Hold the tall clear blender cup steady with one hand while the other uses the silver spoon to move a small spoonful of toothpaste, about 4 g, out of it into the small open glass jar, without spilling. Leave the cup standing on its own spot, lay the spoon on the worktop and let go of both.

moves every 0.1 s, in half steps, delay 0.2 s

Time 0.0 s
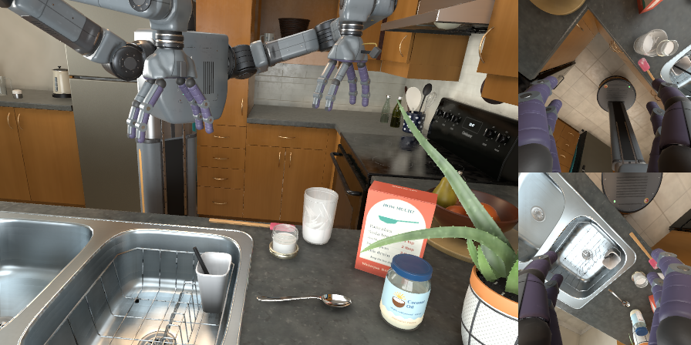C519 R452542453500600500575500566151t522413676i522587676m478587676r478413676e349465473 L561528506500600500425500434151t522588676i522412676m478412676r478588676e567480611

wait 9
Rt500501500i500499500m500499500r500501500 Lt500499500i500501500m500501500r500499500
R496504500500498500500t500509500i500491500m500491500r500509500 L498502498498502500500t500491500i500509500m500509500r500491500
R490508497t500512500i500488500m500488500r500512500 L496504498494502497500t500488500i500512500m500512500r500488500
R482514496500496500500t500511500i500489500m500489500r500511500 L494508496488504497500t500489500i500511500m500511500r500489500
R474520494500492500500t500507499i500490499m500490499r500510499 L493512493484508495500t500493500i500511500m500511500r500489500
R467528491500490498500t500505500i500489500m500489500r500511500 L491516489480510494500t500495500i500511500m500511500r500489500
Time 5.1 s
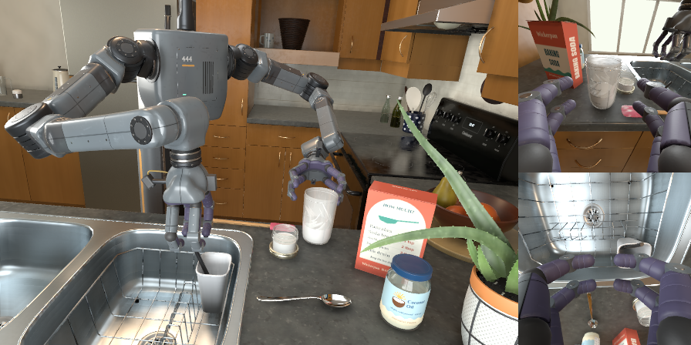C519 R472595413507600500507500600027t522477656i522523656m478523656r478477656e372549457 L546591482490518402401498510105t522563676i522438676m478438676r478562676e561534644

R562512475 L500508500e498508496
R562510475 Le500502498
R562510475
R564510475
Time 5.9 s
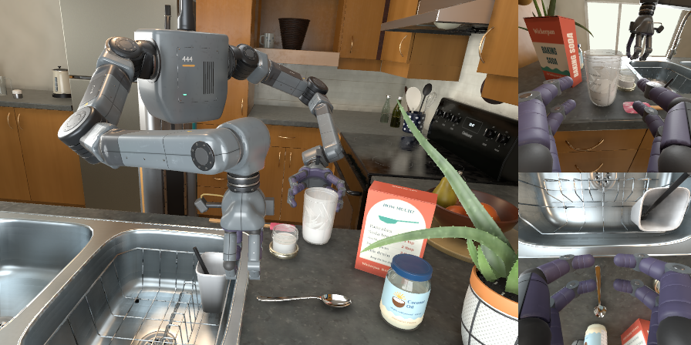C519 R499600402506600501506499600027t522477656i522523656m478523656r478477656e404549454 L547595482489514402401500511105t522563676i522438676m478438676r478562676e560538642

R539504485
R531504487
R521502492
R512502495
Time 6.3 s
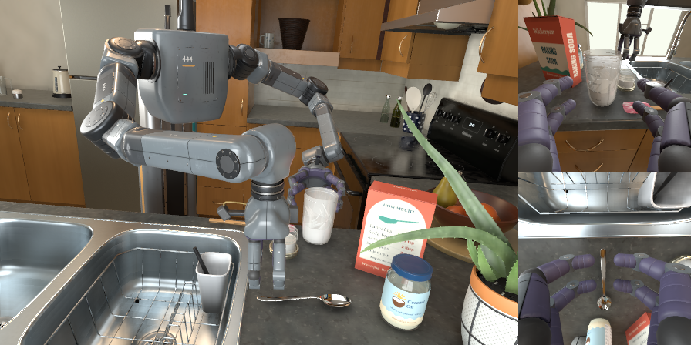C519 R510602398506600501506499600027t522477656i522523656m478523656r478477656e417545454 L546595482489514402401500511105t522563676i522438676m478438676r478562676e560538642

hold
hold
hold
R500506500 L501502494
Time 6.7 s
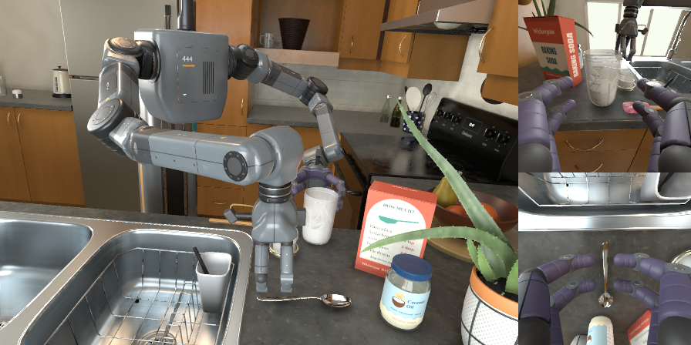C519 R513602397507600500506499600027t522477656i522523656m478523656r478477656e420543455 L546595482489514402401500511105t522563676i522438676m478438676r478562676e560538642

R502514500 L501506484e505504484
R504526500 L500510472e509508471
R506534501 L499512462e507516462
R506538501 L498514456
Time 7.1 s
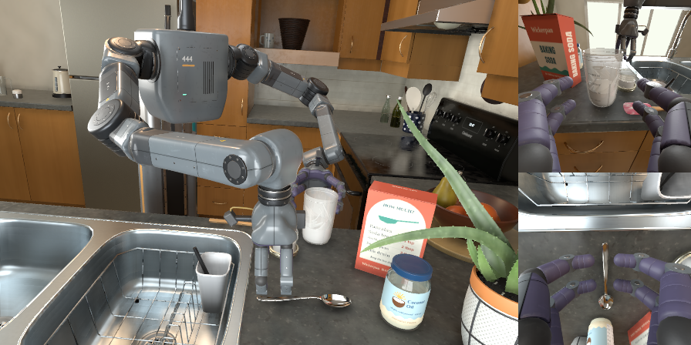C519 R513604397507600500506500600027t522477656i522523656m478523656r478477656e421544455 L546595479489514402401500511105t522563676i522438676m478438676r478562676e561539641

R506538501 L500514456
R504532500 L498512458e504518458
R502524502 L495510459e503514460
R500518502 L497508462e501516464
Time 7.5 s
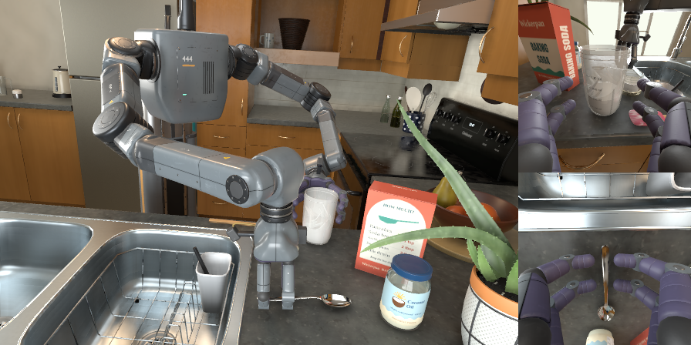C519 R515613397507600500506499600027t522477656i522523656m478523656r478477656e423546456 L546599470489514402401500512105t522563676i522438676m478438676r478562676e562543632

R500514500 L497508466t500494500i500503500m500503500r500497500e501514468
R500510500 L496504474t500493500i500504500m500504500r500496500e500512476
R500510500 L497502484i500504500m500504500r500496500e499508484
L501502492t500498500i500504500m500504500r500496500e499504494
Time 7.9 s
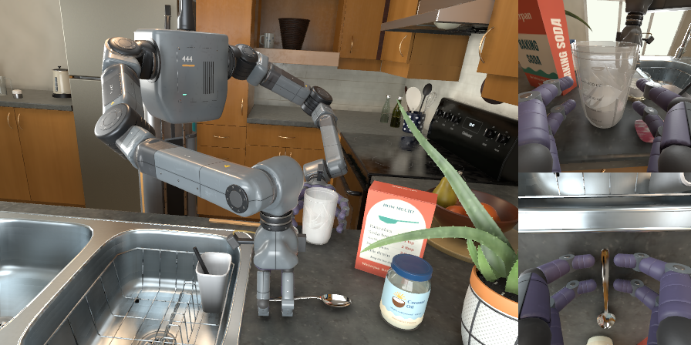C519 R515616397507600500506500600026t522477656i522523656m478523656r478477656e423547457 L545600461489514402401500512101t522559676i522439676m478439676r478561676e563546623

Li500504500m500504500r500496500e498502498
Ri500501501 Lt500499500i500504500m500504500r500496500
Lt500498500i500505500m500505500r500495500
Rt500499501 Lt500497500i500505500m500505500r500495500
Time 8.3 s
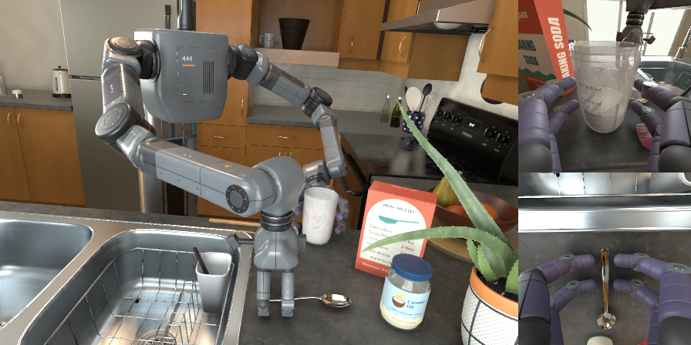C519 R515616397506600500506500600026t522477655i522523655m478523656r478477656e424546457 L545601460489514402401500511092t522556676i522444676m478444676r478556676e562547621

Ri500501502 Lt500497500i500505500m500505500r500495500
Rt500499502 Lt500496500i500505500m500505500r500495500
Lt500496500i500505500m500505500r500495500
R500504500 Lt500495500i500505500m500505500r500495500
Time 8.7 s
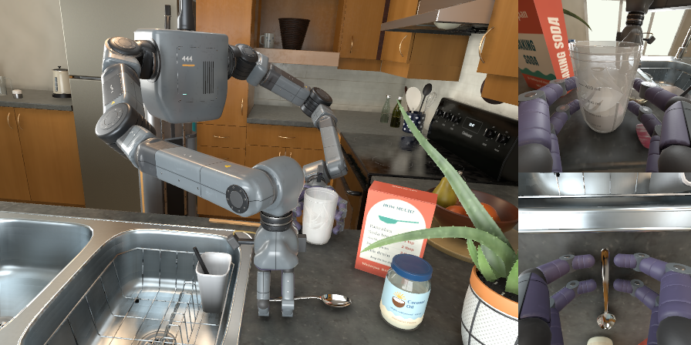C519 R515616397506600500506500600026t522477655i522523655m478523656r478477656e424546457 L545601460489514402401500511085t522553676i522449676m478449676r478551676e562547621

R500502500t500503501i500497501m500496500r500504500 Lt500495500i500500499m500505500r500495500
Rt500504501i500495501m500495500r500505500 Lt500500499i500499500m500499500r500500499
Rt500504500i500495500m500495500r500505500 Lt500496499i500508499m500507499r500493499
Rt500503500i500495500m500495500r500505500 Lt500491499i500517498m500515498r500485498
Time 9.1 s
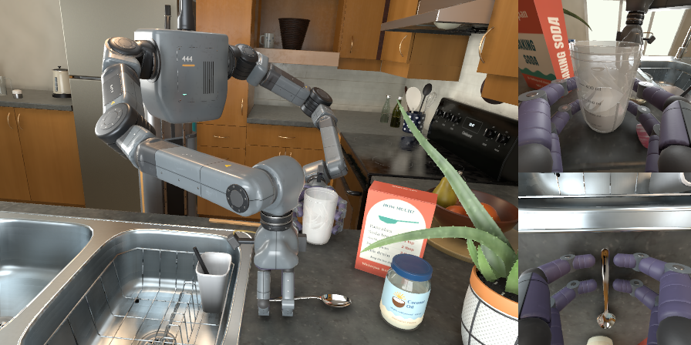C519 R515616397506600500506500600024t522479656i522522656m478521656r478479656e424546457 L545601460489514402401500511078t522548676i522451676m478453676r478547676e562547621

Rt500503500i500495500m500495500r500505500 Lt500486498i500521497m500521496r500479497
Rt500503500i500495500m500495500r500505500 Li500519497
Rt500503500i500495500m500495500r500505500 Lm500519497
R498502502t500503500i500495500m500495500r500505500
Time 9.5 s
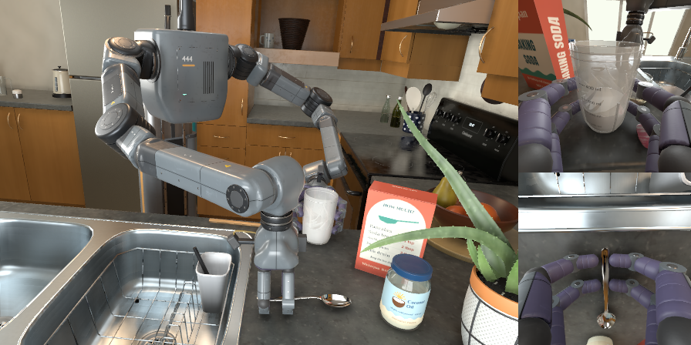C519 R515616397507600500506500600013t522483656i522515656m478515656r478485656e424546457 L545601460489514402401500511074t522547676i522454676m478455676r478546676e562547621

Rt500504501i500495501m500495500r500501500
Rt500504500i500501500m500500499
Rt500500499i500498499m500497498r500503498
Rt500502498i500495497m500495497r500506497
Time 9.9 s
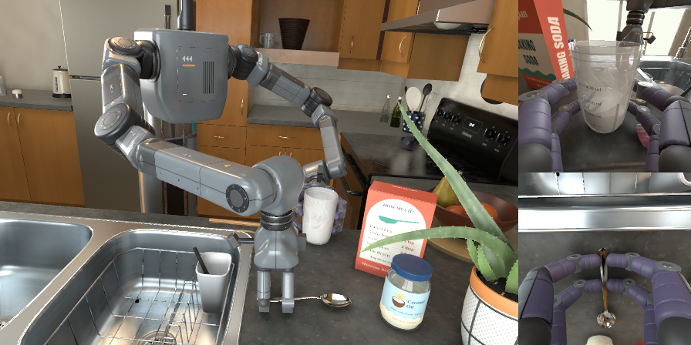C519 R515616397507600500506500600006t522486657i522512657m478511657r478487657e423547457 L545601460489514402401500511074t522547676i522454676m478455676r478546676e562547621

Rt500503497i500492495m500492496r500508496
Ri500492496
hold
Rm500494498
Ri500493496r500507497
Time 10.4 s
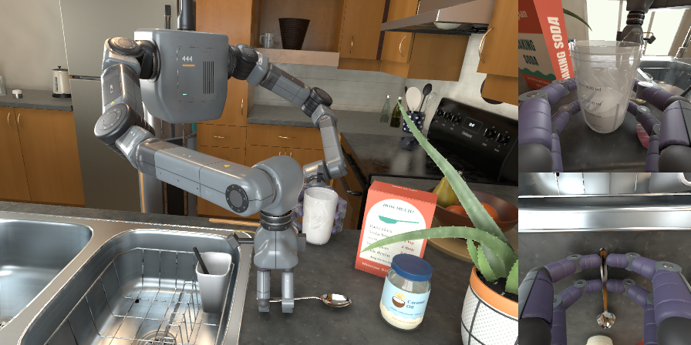C519 R515616397507600500506500600006t522486656i522512656m478510655r478488656e423547457 L545601460489514402401500511074t522547676i522454676m478455676r478546676e562547621

hold
Rt500502499i500494497m500496499r500505499
hold
R500502500
R500500500
R498496500
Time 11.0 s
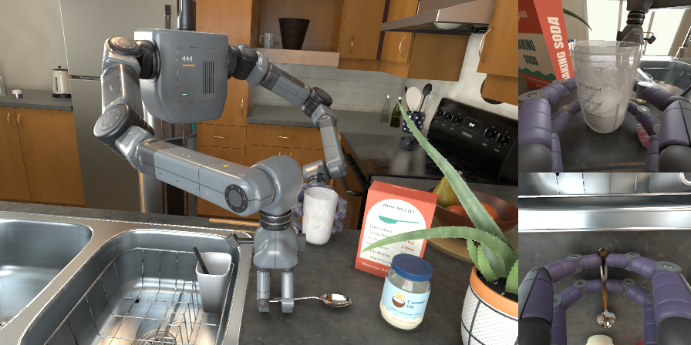C519 R515616397507600500506500600006t522486656i522512656m478510656r478488656e423547457 L545601460489514402401500511074t522547676i522454676m478455676r478546676e562547621

R498492500
R500484500t500503497i500494496
R500474500t500504497i500493495m500495497r500505497
R500466502498498500500
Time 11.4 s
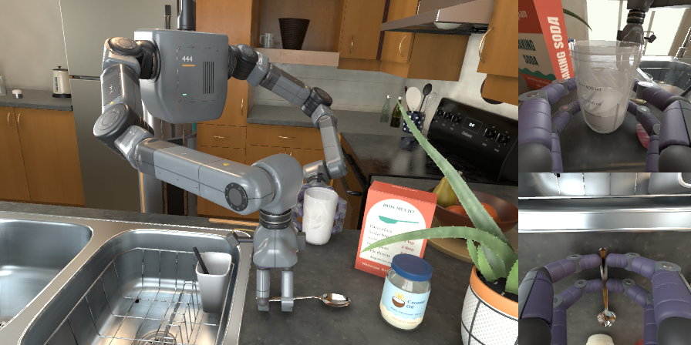C519 R515615397507600500506500600006t522486656i522512656m478510657r478489657e423547457 L545601460489514402401500511074t522547676i522454676m478455676r478546676e562547621

R498460502498496502500
R496454502497490506500
R498448504495486508500e504486494
R497446506493482509500
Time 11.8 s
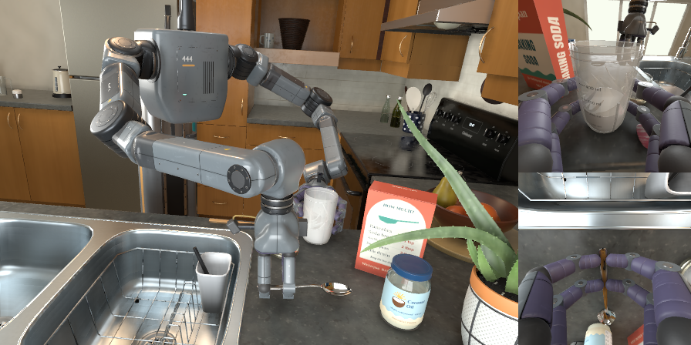C519 R515607397506600499504501600007t522486656i522512656m478510657r478489657e422545456 L545601460489514402401500511074t522547676i522454676m478455676r478546676e562547621

R497442508491476511500
R499438506491472513500
R501440510491472513500
R505438512491470513500
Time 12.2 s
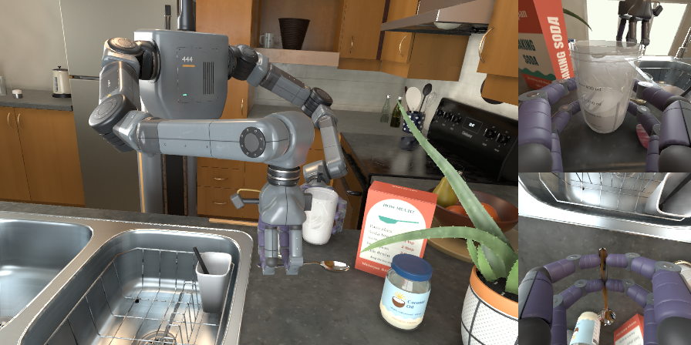C519 R514594398499600493487507599007t522486656i522512656m478510657r478489657e422541454 L545601460489514402401500511074t522547676i522454676m478455676r478546676e562547621

R507438513489470515500
R511438513489470515500e515456493
R513440515491470515500e515452493
R513442517491470515500e515450493
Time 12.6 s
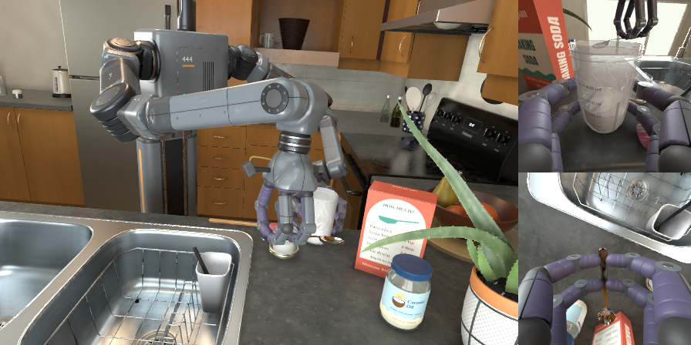C519 R515581400491598484464512592007t522486656i522512656m478510657r478489657e424534452 L545601460489514402401500511074t522547676i522454676m478455676r478546676e562547621

R516448519489470515500e514458497
R518452520489470513500e516464499
R522456524491470513500e516464501
R524462524491470515500e518462504
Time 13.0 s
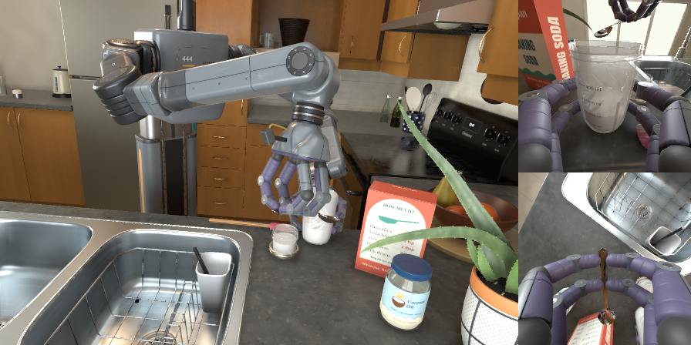C519 R518568403485595473442514580007t522486656i522512656m478510657r478489657e427524451 L545601460489514402401500511074t522547676i522454676m478455676r478546676e562547621

R524466526489470515500e520470506
R526470530489470513500e518478506
R529472533491470513500e516468505
R529474535491470515500e520464506
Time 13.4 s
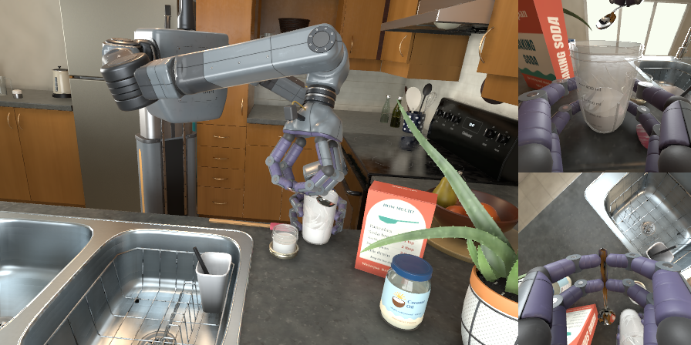C519 R522561408482591463425512565007t522486656i522512656m478510657r478489657e431516452 L545601460489514402401500511074t522547676i522454676m478455676r478546676e562547621

R531472537489470513500
R531478541489472513500
R531480541491474513500e519474514
R527488542489476511500e521468510
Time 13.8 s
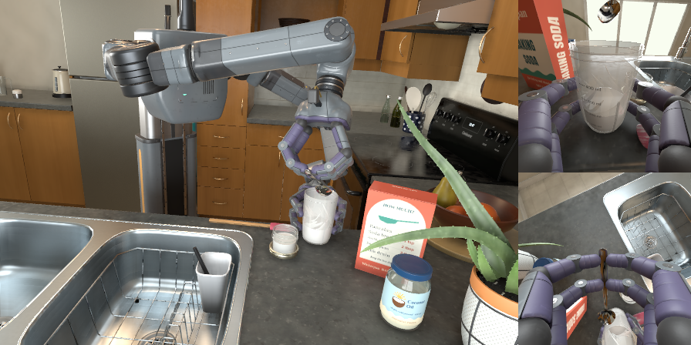C519 R530554416483585450410507543007t522486656i522512656m478510657r478489657e435510453 L545601460489514402401500511074t522547676i522454676m478455676r478546676e562547621

R523492542489482509500e517476511
R519498542489486509500 Le500500498
R515506537489490507500
R513508533490494503500e519480512
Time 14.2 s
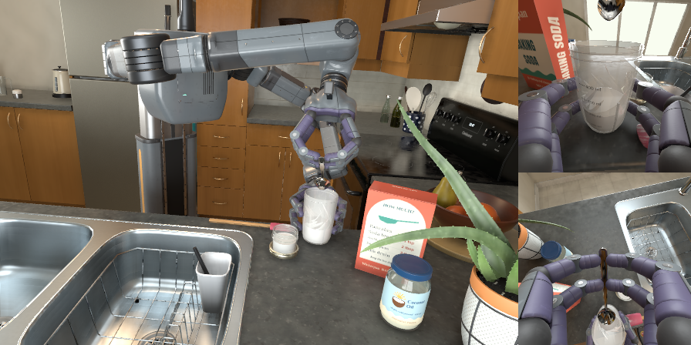C519 R536552425485579440404502527007t522486656i522512656m478510656r478489657e440504456 L545601460489514402401500511074t522547675i522454676m478455676r478546676e562547621

R508514529490498503500
R506508525492500501500
R504510520494500501500e513492509
R503508512e513484509
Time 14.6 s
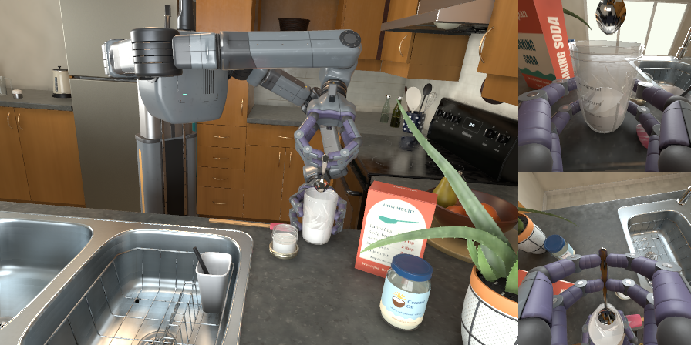C519 R538553432485573433403500523007t522486656i522512656m478510656r478489657e444501458 L545601460489514402401500511074t522547675i522454676m478455676r478546676e563547621

R501504508498502502500e505490506
Re504494504
R500500502500500500500
hold
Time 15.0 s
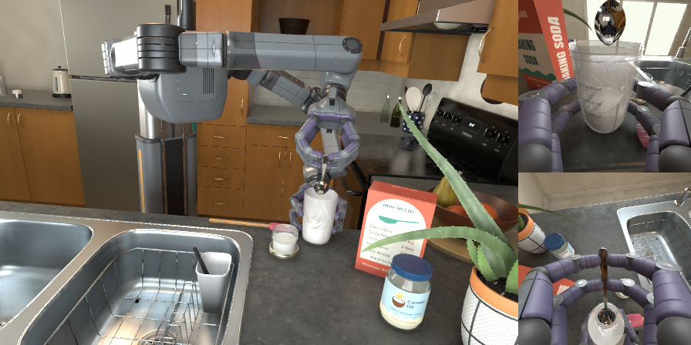C519 R539555434483570431403500523007t522486656i522512656m478510656r478489657e446499460 L545601460489514402401500511074t522547675i522454676m478455676r478546676e562547621

hold
R501504506494500499500
R503512514488500501500
R506522525480500502500e526494520
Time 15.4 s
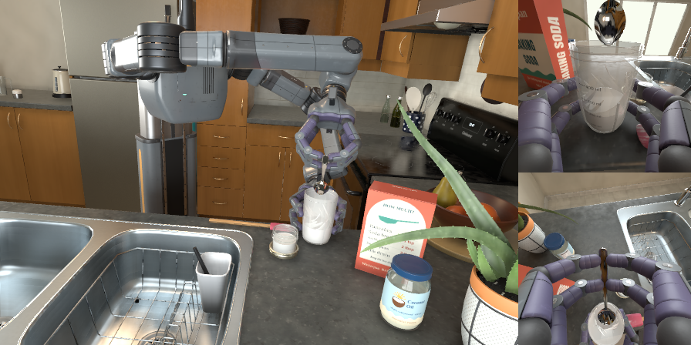C519 R539555434483570431403500523007t522486656i522512656m478510656r478489657e446498460 L545601460489514402401500511074t522547675i522454676m478455676r478546676e562547621

R508530529472500504500e539490531
R507534531471500506500e547488540
R508536529473500506500e545492542
R506538525478500504500e543496542
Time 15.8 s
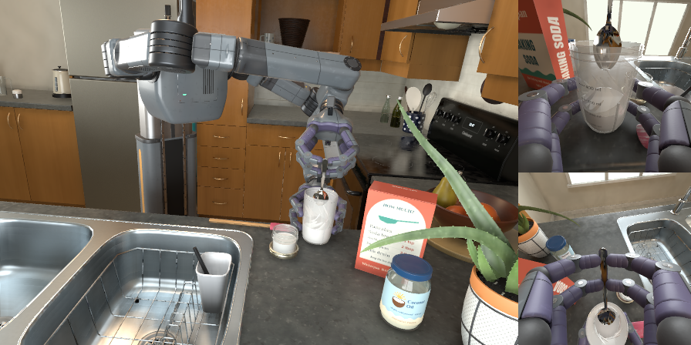C519 R540560439482556419403502523007t522486656i522512656m478510656r478489657e451497465 L545601460489514402401500511074t522547675i522454676m478455676r478546676e563547621

R504538520482500502500e539500539
R503536516488500503500e530508531
R503532514494500501500e522518520
R503526512e515520511 Lt500486499i500521497m500521497r500479497
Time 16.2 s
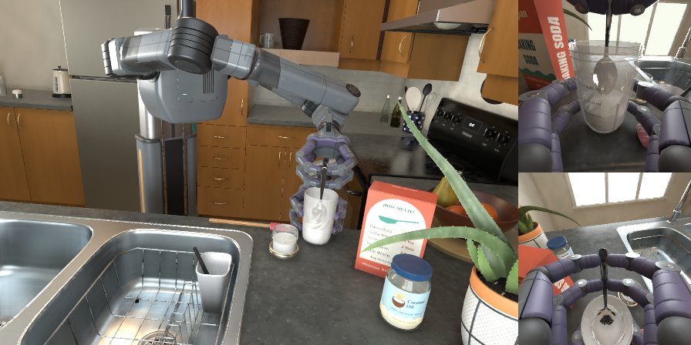C519 R541567444480543412403503523007t522486656i522512656m478510656r478489657e461496474 L545601460489514402401500511074t522547675i522454676m478455676r478546676e562547621

R501522510
R499516506504500500500
R500508502510500499500
R500504498514500497500
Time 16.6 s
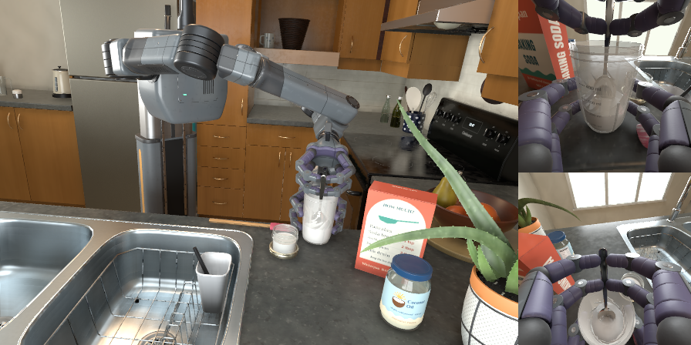C519 R542573447480540411403502523007t522486656i522512656m478510656r478489657e464500477 L545601460489514402401500511074t522547676i522454676m478455676r478546676e563547621

R499500494516500495500
R497498490521500494500
R495496486525500494500
R494494481527500494500
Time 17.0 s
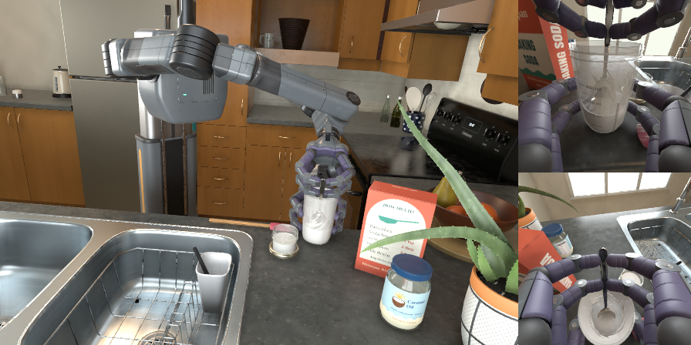C519 R542575447481549415403502523007t522486656i522512656m478510656r478489657e462500474 L545601460489514402401500511074t522547676i522454676m478455676r478546676e562547621

R494492475529500492500m500495497r500506496
R494490471531500493500
R493490469533500493500
R491494469533500493500
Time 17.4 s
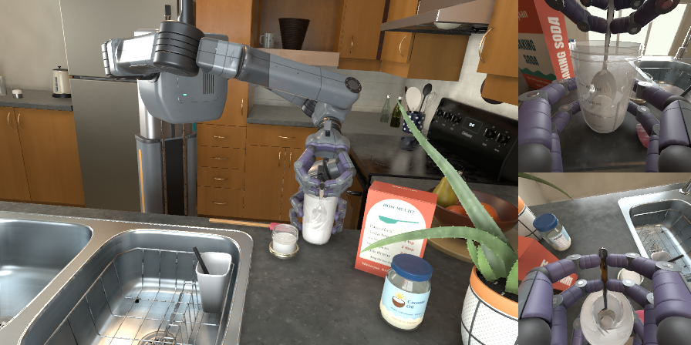C519 R541574442484568428403502524007t522486656i522512656m478510656r478489656e454498467 L545601460489514402401500511074t522547676i522454676m478455676r478546676e562547621

R493500469535500493500
R494504471535500491500
R494508473535500491500
R494512477535500491500
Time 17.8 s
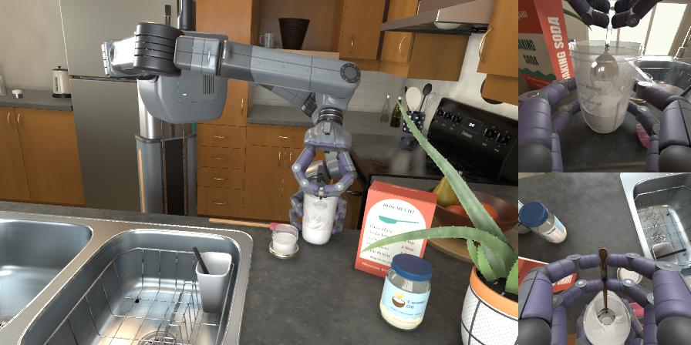C519 R540573436488584448403502525007t522486656i522512656m478510656r478489656e445500459 L545601460489514402401500511074t522547676i522454676m478455676r478546676e562547621

R494512477533500491500
R496514482533500493500
R497516484535500491500
R497518486535500491500
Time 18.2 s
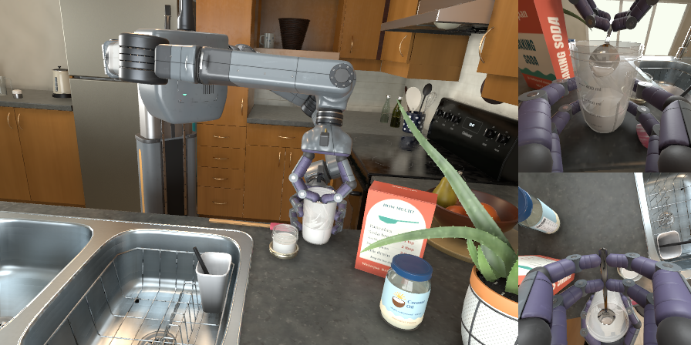C519 R539576432494595468403502525007t522486656i522512656m478510656r478489656e437504454 L545601460489514402401500511074t522547676i522454676m478455676r478546676e562547621

R495516488535500491500
R497512490533500491500
R497510490531498493500
R499508494525498494500
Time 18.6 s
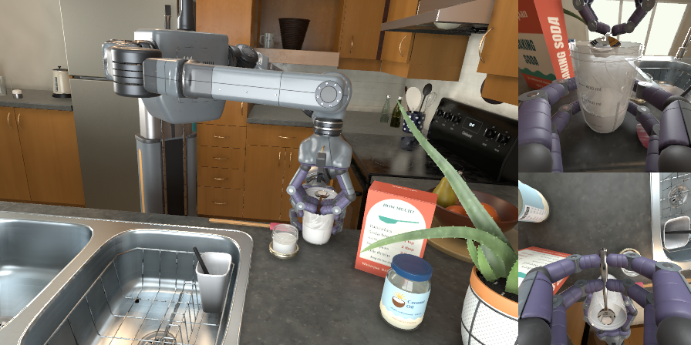C519 R538580430501600498403501526007t522486656i522512656m478510656r478489656e434511453 L545601460489514402401500511074t522547676i522454676m478455676r478546676e562547621

R500504498516500495500
R500502500
R500500500502500498500
R500498502502500500500
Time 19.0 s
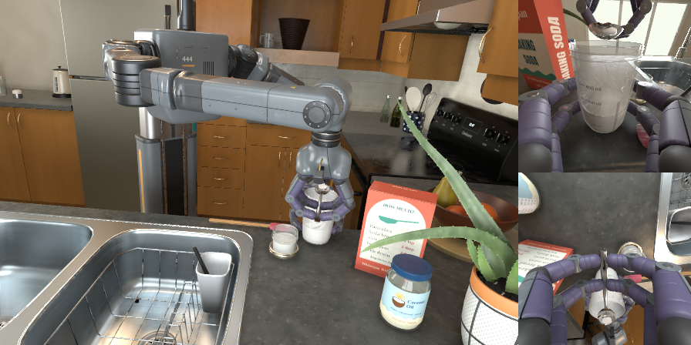C519 R538582429505599514403501525007t522486656i522512656m478510656r478489656e434516453 L545601460489514402401500511074t522547676i522454676m478455676r478546676e562547621

hold
R500500500
hold
hold
